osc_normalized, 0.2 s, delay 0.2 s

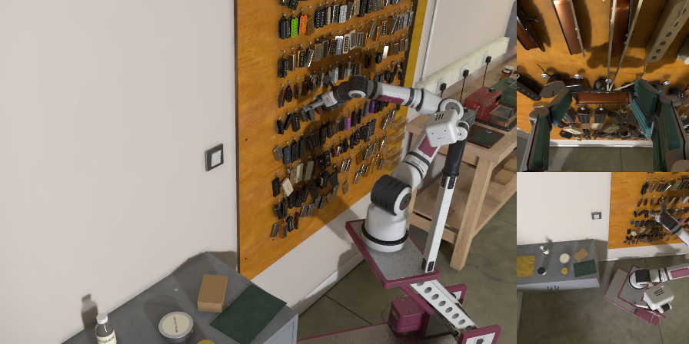R 286 -485 499, 40 -72 -57, -84 -53 9, 78. Camera 990 1332 1381, -21 -82 -53, -97 25 1

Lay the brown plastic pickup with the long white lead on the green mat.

[0.195, 0.223, -0.029, 0.016, 0.010, 0.133, -0.14]
